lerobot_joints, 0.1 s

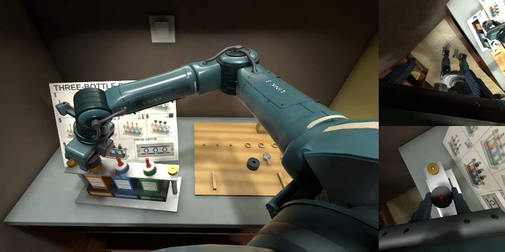R joints 90 25 -96 101 -109 65 -138, 499 -4 164, 34 26 -90, 63 -77 1, 42. L joints -10 141 48 90 -36 110 -142, 330 253 542, 0 0 -100, 0 -100 0, 110. Torso joints 463. Base. Head -35 41. Camera 98 -49 549, 61 -43 -66, -58 -82 0
{"right_j1.pos": 89.6, "right_j2.pos": 25.2, "right_j3.pos": -96.2, "right_j4.pos": 101.5, "right_j5.pos": -108.8, "right_j6.pos": 64.7, "right_j7.pos": -138.2, "right_grip.pos": 38, "left_j1.pos": -10.0, "left_j2.pos": 140.6, "left_j3.pos": 48.1, "left_j4.pos": 90.3, "left_j5.pos": -35.6, "left_j6.pos": 110.2, "left_j7.pos": -141.9, "left_grip.pos": 100, "t1.pos": 463.3, "forward.pos": 0.0, "left.pos": 0.0, "turn_left.pos": 0.0, "pan.pos": -35.2, "tilt.pos": 41.3}

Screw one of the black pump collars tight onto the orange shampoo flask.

{"right_j1.pos": 89.4, "right_j2.pos": 24.5, "right_j3.pos": -96.3, "right_j4.pos": 100.5, "right_j5.pos": -108.5, "right_j6.pos": 64.7, "right_j7.pos": -138.7, "right_grip.pos": 30, "left_j1.pos": -10.1, "left_j2.pos": 140.6, "left_j3.pos": 48.1, "left_j4.pos": 90.2, "left_j5.pos": -35.7, "left_j6.pos": 110.2, "left_j7.pos": -142.0, "left_grip.pos": 100, "t1.pos": 463.1, "forward.pos": -0.2, "left.pos": -0.1, "turn_left.pos": 0.0, "pan.pos": -35.0, "tilt.pos": 41.3}
